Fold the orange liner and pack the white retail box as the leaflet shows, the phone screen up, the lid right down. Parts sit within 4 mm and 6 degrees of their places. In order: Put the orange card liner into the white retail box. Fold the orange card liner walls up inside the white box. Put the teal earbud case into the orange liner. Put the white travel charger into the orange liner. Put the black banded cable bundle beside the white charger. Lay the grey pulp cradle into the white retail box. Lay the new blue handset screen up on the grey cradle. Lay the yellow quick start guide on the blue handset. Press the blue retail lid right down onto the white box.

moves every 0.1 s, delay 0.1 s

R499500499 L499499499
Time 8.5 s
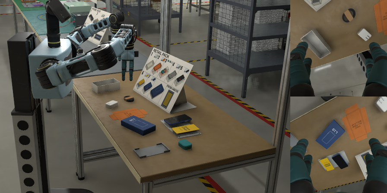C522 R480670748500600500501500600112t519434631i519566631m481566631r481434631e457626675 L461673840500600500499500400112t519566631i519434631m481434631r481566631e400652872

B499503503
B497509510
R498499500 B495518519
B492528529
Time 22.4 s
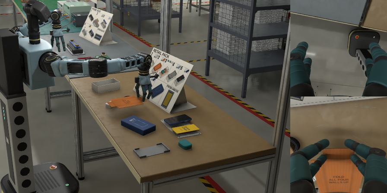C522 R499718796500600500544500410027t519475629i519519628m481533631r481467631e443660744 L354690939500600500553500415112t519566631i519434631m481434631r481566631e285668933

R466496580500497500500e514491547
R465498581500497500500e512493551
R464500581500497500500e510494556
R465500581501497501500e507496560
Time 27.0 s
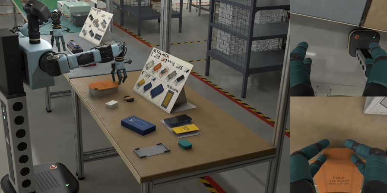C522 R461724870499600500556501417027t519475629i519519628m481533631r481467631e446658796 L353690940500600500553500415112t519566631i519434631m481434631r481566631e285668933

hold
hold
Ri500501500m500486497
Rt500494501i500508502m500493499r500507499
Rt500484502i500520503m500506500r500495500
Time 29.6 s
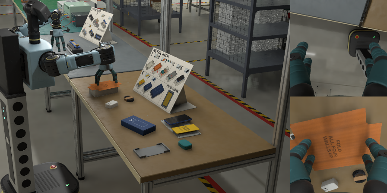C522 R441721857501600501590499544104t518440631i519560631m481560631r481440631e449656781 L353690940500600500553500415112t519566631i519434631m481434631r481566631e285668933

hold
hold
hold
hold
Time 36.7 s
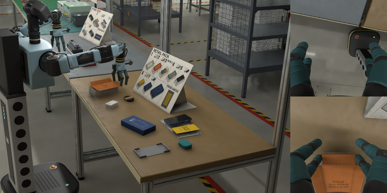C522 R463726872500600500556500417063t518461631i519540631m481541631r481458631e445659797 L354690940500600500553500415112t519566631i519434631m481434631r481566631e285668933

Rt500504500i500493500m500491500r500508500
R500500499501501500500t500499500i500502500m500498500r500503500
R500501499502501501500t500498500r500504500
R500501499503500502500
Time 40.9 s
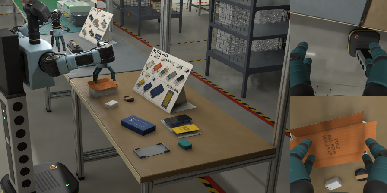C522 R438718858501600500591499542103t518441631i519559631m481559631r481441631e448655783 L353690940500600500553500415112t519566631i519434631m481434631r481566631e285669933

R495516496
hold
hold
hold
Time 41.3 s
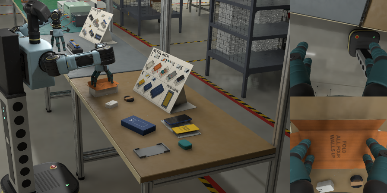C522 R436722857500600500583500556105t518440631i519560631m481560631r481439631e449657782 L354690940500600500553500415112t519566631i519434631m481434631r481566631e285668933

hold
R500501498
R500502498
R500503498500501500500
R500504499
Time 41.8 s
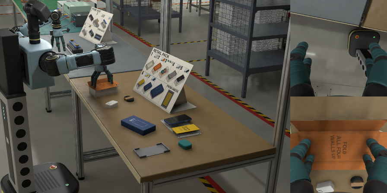C522 R435723857500600500583500556105t518440631i519560631m481560631r481439631e449657782 L353690940500600500553500415112t519566631i519434631m481434631r481566631e285668933

R500504499
R500506499500500501500
R500507498501500501500
R501508498501500502500r500501500
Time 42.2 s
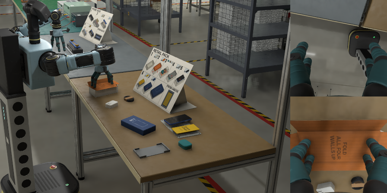C522 R435724857500600500583500555105t518439631i519560631m481560631r481439631e449657782 L353690939500600500553500415112t519566631i519434631m481434631r481566631e285668933

R501510498501500502500
R501511498501500503500
R501512498502500504500
R502511498502500505500
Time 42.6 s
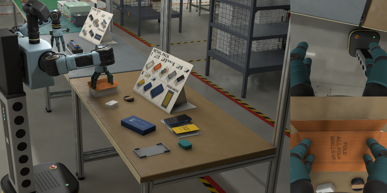C522 R435724857499600502583500555105t518439631i519561631m481561631r481439631e449658781 L353690939500600500553500415112t519566631i519434631m481434631r481566631e285668933

R502511498503500506500r500501501
R502511498503500507500
R502510498503500508500i500499500
R502510498504500509500
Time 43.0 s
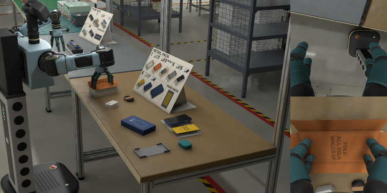C522 R436724857495600505583502556105t518440631i519561631m481561630r481439631e450659779 L353690939500600500553500415112t519566631i519434631m481434631r481566631e285668933

R503509498504500510500r500501501
R503509497504500511500m500498501
R503508497504500512500
R503507497505500512500
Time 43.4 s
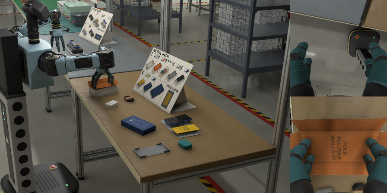C522 R436724856489599509583504556104t518440631i519560631m481561630r481440631e450661776 L353690939500600500553500415112t519566631i519434631m481434631r481566631e285668933

R503506497505500513500m500498502
R503505497505500512500m500498502
R502505497504500509500
Ri500501500
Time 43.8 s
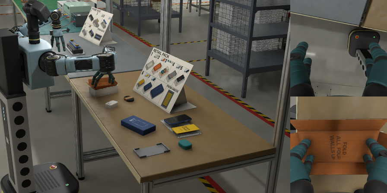C522 R437724856477596514582511556104t518439631i519560631m481560632r481439631e450664772 L353690940500600500553500415112t519566631i519434631m481434631r481566631e285668933

Rr500503501
Rm500499500
Rt500501500
hold
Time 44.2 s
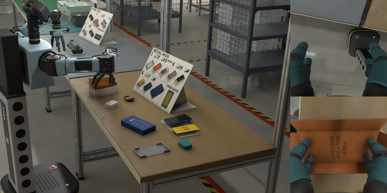C522 R437724856475595516582512556105t518439631i519560631m481560632r481439631e450665771 L353690940500600500553500415112t519566631i519434631m481434631r481566631e285668933

Rr500504501
R498504499498500497500
R498503499495500493500
R497502500494500490500
R497501500493500489500
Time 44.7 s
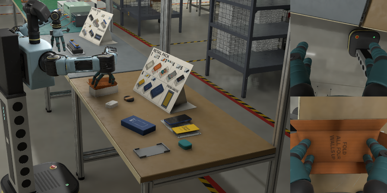C522 R436724856479597512582510556105t519440631i519561631m481560631r481439631e450663773 L353690939500600500553500415112t519566631i519434631m481434631r481566631e285668933

R497501500493500488500
R497501500493500487500t500501500e497485520
R497501500493500487500
R497500500493500487500r500504500
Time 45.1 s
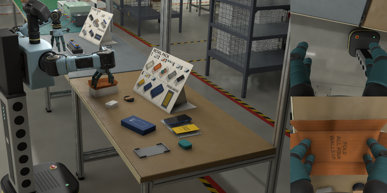C522 R436724856492600505583504556105t519440631i519561631m481560631r481440631e450659778 L353690939500600500553500415112t519566631i519434631m481434631r481566631e285668933

R497500500493500488500i500499500
R498500500494500490500i500499501
R500500500m500498500r500502501
R503500499m500499500
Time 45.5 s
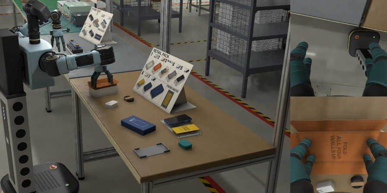C522 R436723857503600498583499556105t519440631i519561631m481559631r481442631e449656783 L353690940500600500553500415112t519566631i519434631m481434631r481566631e285668933

R505501499499501498500i500499500r500499501
R506501498t500501501m500501500r500498500
R506501498i500500499
R506501498
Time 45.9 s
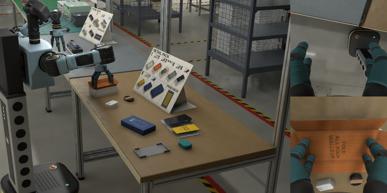C522 R437723857504600497584498555105t519438630i519560631m481559631r481441632e448656784 L353690940500600500553500415112t519566631i519434631m481434631r481566631e285668933

R505502498501500501500r500499500
R504502499502500502500t500504501
R503502499503500503500
R503502499503500503500
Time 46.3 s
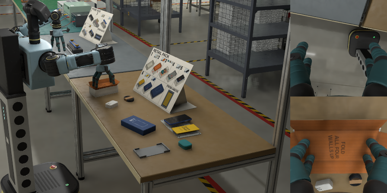C522 R438724857502600498584499555106t519438631i519560631m481560631r481440631e449657783 L353690940500600500553500415112t519566631i519434631m481434631r481566631e285668933

Rt500504502
Rr500500499
Rt500503501r500501499
hold
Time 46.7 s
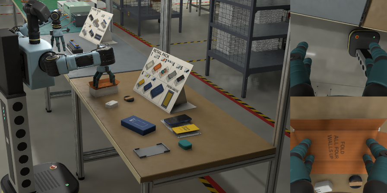C522 R439724857500600500584500555104t519440632i519560631m481560631r481439631e449658782 L353690939500600500553500415112t519566631i519434631m481434631r481566631e285668933

Rr500501500
Ri500501500m500501499
hold
R498499498
R496498498500499499500t499502500i500501501
R495499498
R496501498499499497500m500500501
R498501498499499498500i500499500
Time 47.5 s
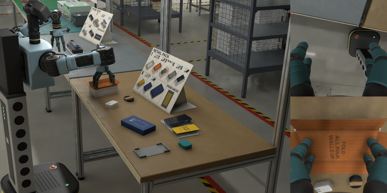C522 R438723856500600500583500555103t518442632i519562631m481561630r481440631e449657782 L354690940500600500553500415112t519566631i519434631m481434631r481566631e285668933

R499501499499498498500t500499500
Rm500499500
R500502498500498499500t501498500
R500502498
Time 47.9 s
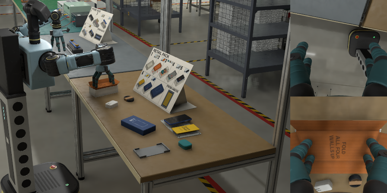C522 R438723857502600499582499557103t518442632i519560631m481561631r481440631e449657782 L353690940500600500553500415112t519566631i519434631m481434631r481566631e285668933

hold
R500502498501499500500t500498499
R500502498501499501500
R500502498501499501500
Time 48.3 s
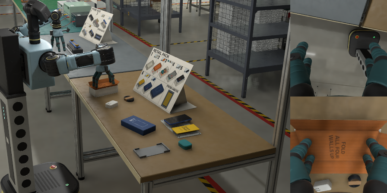C522 R438723856502600499582499557104t519441631i519560631m481560631r481440631e449657782 L353690940500600500553500415112t519566631i519434631m481434631r481566631e285668933

R500502498501499501500
hold
hold
Rr500499501
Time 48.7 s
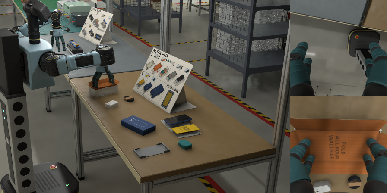C522 R438724856500600500581500558105t519439631i519561631m481560631r481440631e449658781 L353690940500600500553500415112t519566631i519434631m481434631r481566631e285668933

Rt499499500
Ri500499500
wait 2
R499503498t500501501
R499506498m500501500
R499508498
R500510498t500501500r500501499
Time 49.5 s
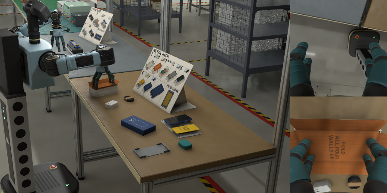C522 R438724856500600500581500558106t518439631i519560631m481560631r481439631e449658781 L353690940500600500553500415112t519566631i519434631m481434631r481566631e285668933

R500512498501501500500t500502500
R500513498i500499500
R500515498500501500500t501502501
R500517498r500501501
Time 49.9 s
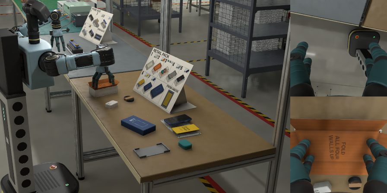C522 R438724856500600500581500558106t518439631i519561631m481561631r481439630e449658781 L353690939500600500553500415112t519566631i519434631m481434631r481566631e285668933

R500519498
R500522498t501503501
R502501500500500500500m500499501
R502501499r500501501
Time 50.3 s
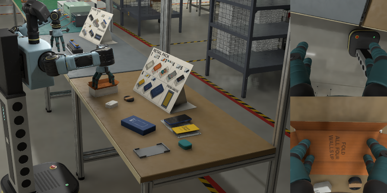C522 R437724856500600500581500558106t518439631i519561630m481561631r481440631e449659782 L353690939500600500553500415112t519566631i519434631m481434631r481566631e285668933

R502501500i500498501
Rt501503501i500498501
hold
Rt500504501i500499501
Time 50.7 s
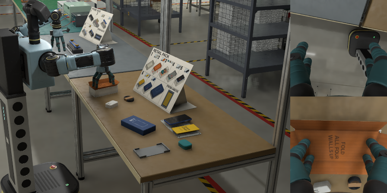C522 R438724856500600500581500558105t519439631i519560631m481560632r481439631e449659781 L353690940500600500553500415112t519566631i519434631m481434631r481566631e285668933

L500500499
hold
R499501499500502500500r500502501
R497499499500503500500
R496499499500504499500t500503501m500500499
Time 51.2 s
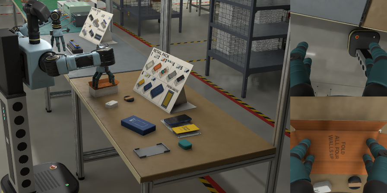C522 R438724856500600500582500557104t519441631i519560631m481560632r481440631e449658781 L353690940500600500553500415112t519566631i519434631m481434631r481566631e285668933

R496500499499503498500
R497502499499502497500
R499502499499501498500i500499500
Rt500500501
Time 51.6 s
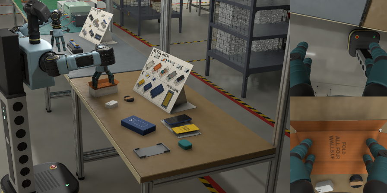C522 R437724856502600499583499555102t519442632i519560632m481560631r481441632e449658782 L353690940500600500553500415112t519566631i519434631m481434631r481566631e285668933

R501502500i500500499r500500499
R502502500t500499500r500499499
Ri500501500
hold
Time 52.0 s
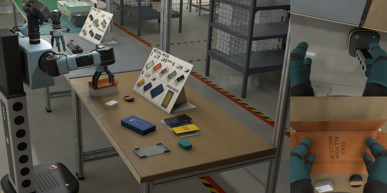C522 R437724857501600498583500555103t519440632i519559631m481560631r481440631e449658783 L354690940500600500553500415112t519566631i519434631m481434631r481566631e285668933

R501502499501501500500
R501502499501501501500t500501500
R502502499
R501502499501500501500
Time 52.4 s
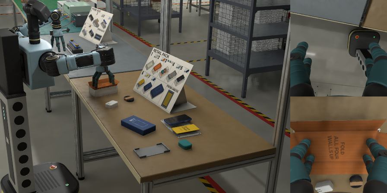C522 R438724857501600499584500555104t518439631i519560631m481560631r481440631e449658782 L353690940500600500553500415112t519566631i519434631m481434631r481566631e285668933

R501502499
hold
hold
hold
R498500498i500501499
